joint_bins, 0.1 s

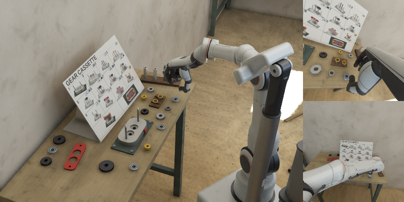R joints 14 2 112 21 41 -54, 621 -45 75, 1 8 -100, 99 16 3, 21, tips 23 37 155, 24 96 157, 9 62 105, -14 57 94, -30 55 85. Torso joints 359. Base. Camera -624 947 1246, 65 -44 -62, -57 -82 -1

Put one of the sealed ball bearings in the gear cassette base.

128 128 128 127 129 129 40 128 128 128 128 128 128 128 128 128 128 128 128 128 128 128 121 128 128 128
